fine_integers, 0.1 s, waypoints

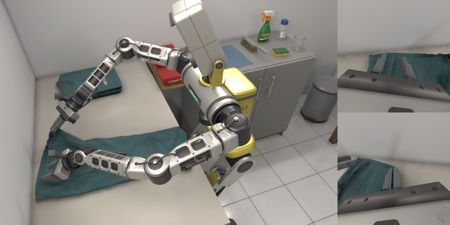R 689 -218 887, 79 31 -53, 37 -93 0, 2. L 728 -5 862, 78 -32 -55, -38 -93 0, 41. Base. Camera 480 738 1748, -24 -69 -68, -94 34 -1
68928,-21787,88703,-25578,-4865,-14115,197,72802,-490,86228,25631,-5085,13911,4073,0,0,0

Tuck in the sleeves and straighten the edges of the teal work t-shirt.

68928,-21787,88703,-25604,-4841,-14135,107,73110,-814,85628,25634,-5086,13911,3773,33,0,0
